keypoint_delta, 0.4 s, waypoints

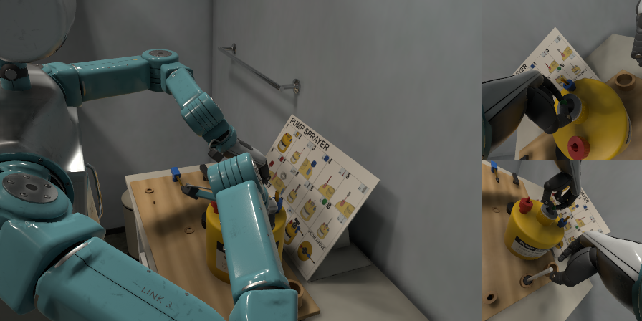R 50 488 589, 0 100 0, 54 0 84, 16, tips 15 25 124, 16 68 125, 6 43 74. L 39 482 762, 0 100 0, -92 0 -38, 2, tips 17 -33 106, 18 -58 108, 6 -43 67. Base. Camera 696, 2 47 88, 100 -5 0

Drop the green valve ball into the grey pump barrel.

R500500500502500504497500497t500500500i500500500m501500500 L498510502505500502496500499t500499499i500502499m500500500 B500500500
